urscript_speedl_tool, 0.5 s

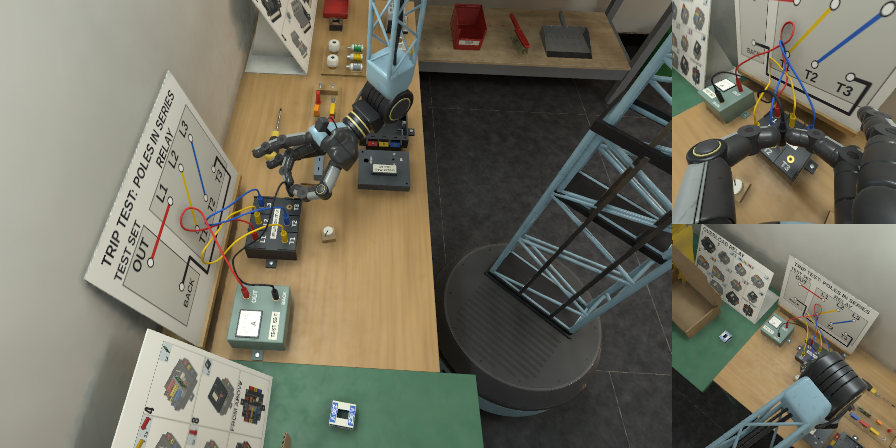R -92 734 553, -74 44 -52, -57 2 82, 5, tips 0 -17 158, 30 102 172, 0 11 160, -30 102 172. Camera 872, 1 85 53, 100 -1 0

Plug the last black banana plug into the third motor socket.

speedl(in_tool([-0.045, 0.023, 0.017, 0.05, 0.14, -0.05]), a=5)
rq_move(254)
set_thumb([0.000, 0.002, -0.002])
set_index([0.000, -0.005, 0.002])
set_middle([0.000, -0.006, -0.004])
set_ring([0.000, -0.005, 0.004])
